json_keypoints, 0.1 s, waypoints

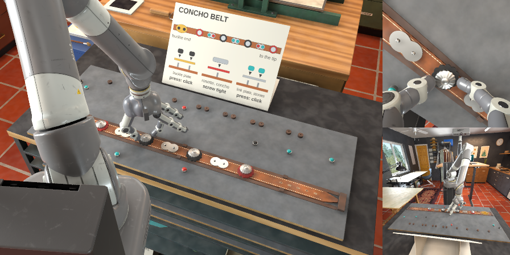R 478 -28 50, 0 -1 -100, 37 -93 1, 34, tips 0 -30 176, 30 124 157, 0 28 178, -30 122 159. Base. Camera -344 -231 958, 69 5 -73, 7 -100 1
{"arm": {"points": [477.9, -27.8, 170.1, 468.3, -3.2, 49.9, 488.1, -53.7, 50.2], "thumb": [0.0, -29.9, 175.7], "index": [30.3, 124.0, 157.1], "middle": [0.0, 27.6, 178.3], "ring": [-30.3, 122.1, 159.3]}, "base": [0.0, 0.0, 0.000]}

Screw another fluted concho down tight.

{"arm": {"points": [478.8, -28.8, 170.0, 462.4, -7.1, 50.0, 495.2, -50.6, 50.1], "thumb": [0.0, -28.7, 175.3], "index": [30.3, 124.3, 156.9], "middle": [0.0, 27.3, 178.5], "ring": [-30.3, 124.9, 157.2]}}
